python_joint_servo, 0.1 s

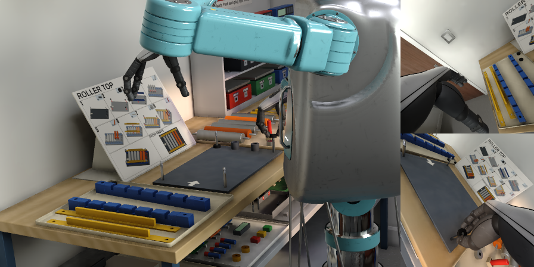R joints -47 27 53 122 68 -60 -26, 211 -506 75, 0 0 -100, 100 0 0, 17, tips 15 29 125, 22 61 126, 4 61 126. L joints 110 33 -85 128 71 -95 93, 412 89 336, 0 0 -100, -100 0 0, 96, tips 15 12 123, 21 -106 124, 4 -106 125. Torso joints 362. Base. Camera 69 1482 623, 18 -95 -26, -98 -16 -8
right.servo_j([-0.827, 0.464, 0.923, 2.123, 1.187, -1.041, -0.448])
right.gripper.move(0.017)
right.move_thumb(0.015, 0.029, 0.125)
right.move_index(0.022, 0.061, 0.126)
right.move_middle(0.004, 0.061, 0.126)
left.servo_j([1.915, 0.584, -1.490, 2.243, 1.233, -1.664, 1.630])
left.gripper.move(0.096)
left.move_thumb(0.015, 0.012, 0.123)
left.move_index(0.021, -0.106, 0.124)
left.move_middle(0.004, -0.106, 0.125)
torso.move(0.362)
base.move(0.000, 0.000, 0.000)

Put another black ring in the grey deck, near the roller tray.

right.gripper.move(0.002)
right.move_thumb(0.015, 0.035, 0.124)
right.move_index(0.021, 0.057, 0.125)
right.move_middle(0.005, 0.059, 0.125)
